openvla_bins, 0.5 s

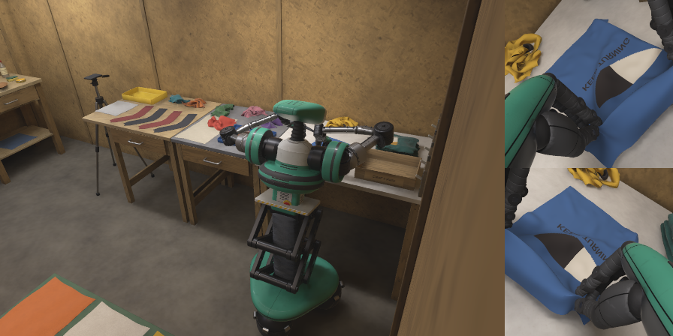R 391 -105 2165, -6 78 62, 59 -47 65, 0, tips 16 36 125, 22 51 126, 5 51 126, -13 47 122, -28 49 109. L 297 -164 2269, 14 90 41, -92 27 -28, 0, tips 15 -45 123, 22 -53 127, 4 -52 126, -12 -47 122, -28 -49 110. Base. Camera 1164, -5 -85 -53

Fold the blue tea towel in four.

96 172 125 113 121 142 0 128 128 128 128 128 128 128 128 128 128 128 128 128 128 128 95 173 125 117 119 145 0 128 128 128 128 128 128 128 128 128 128 128 128 128 128 128 128 128 128
